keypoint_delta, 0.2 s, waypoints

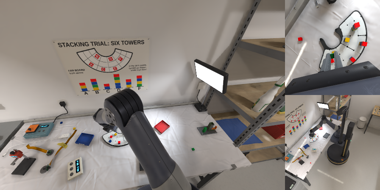R -203 685 472, 12 96 26, 90 1 -44, 14. Base. Head -8 38. Camera 758, 0 62 79, 100 0 0

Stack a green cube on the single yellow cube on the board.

R500500500512500495487499507
